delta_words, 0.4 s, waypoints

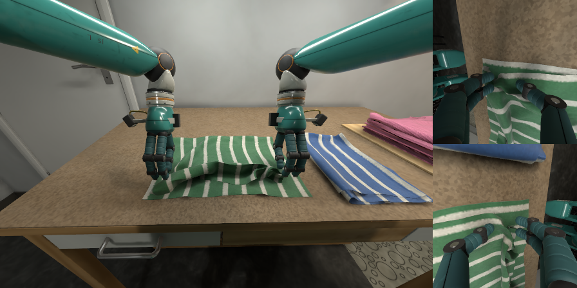R 173 238 278, 0 92 -38, 0 -38 -92, 36, tips 0 -27 146, 12 26 146, -12 26 147. L -126 236 267, 0 92 -38, 1 38 92, 36, tips 0 27 146, 12 -26 146, -12 -26 147. Base. Head 0 32. Camera 1067, 0 52 85, 100 0 0

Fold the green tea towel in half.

R down 1 open 1i500501500m500501499 L down 2 near 1 open 1t500500500i500499500m500500500 B500500500
